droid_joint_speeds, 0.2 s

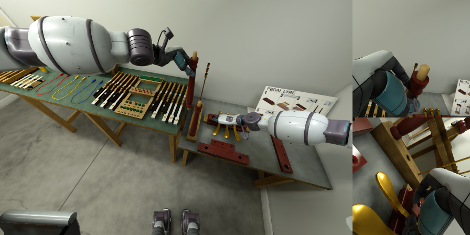R joints 86 63 -113 97 -37 0 70, 663 -309 60, 50 -5 -87, 28 95 11, 16, tips 24 32 133, 26 84 135, 9 54 91. L joints 112 47 -100 120 55 -34 106, 657 -52 477, -6 -73 -68, -100 7 1, 10, tips 22 -37 153, 24 -79 154, 9 -56 79. Torso joints 524. Base. Camera 156 2 789, 59 2 -81, 3 -100 0

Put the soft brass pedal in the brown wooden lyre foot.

[0.46, 0.04, -0.41, 0.17, 0.10, -0.04, 0.06, 0.86, 0.000, 0.000, 0.000, 0.000, 0.000, 0.000, 0.000, 0.000, 0.000, 0.00, 0.00, 0.00, 0.00, 0.00, 0.00, 0.00, 1.00, 0.000, 0.000, 0.000, 0.000, 0.000, 0.000, 0.000, 0.000, 0.000, 0.000, 0.000, 0.000, 0.00]
